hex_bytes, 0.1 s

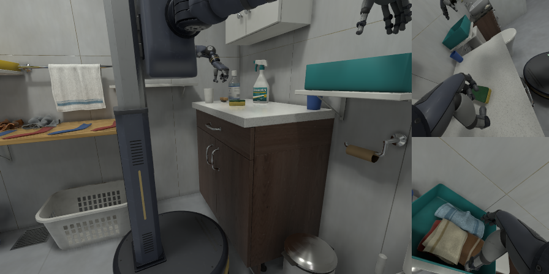R 514 -136 668, 4 100 0, 98 -4 21, 96, tips 15 -12 123, 21 106 124, 4 106 125, -12 106 121, -28 104 102. L 88 7 1283, 1 100 0, -62 0 78, 24, tips 17 -20 106, 16 -75 108, 6 -43 74, -10 -40 66, -22 -39 59. Base. Camera 1000, -1 26 97, 100 3 0

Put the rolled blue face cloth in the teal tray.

7B17487B083780B87D000800800800800800800800800800800800800800800800800800800800800800BDE800800800800800800800800800800800800800800800800800800
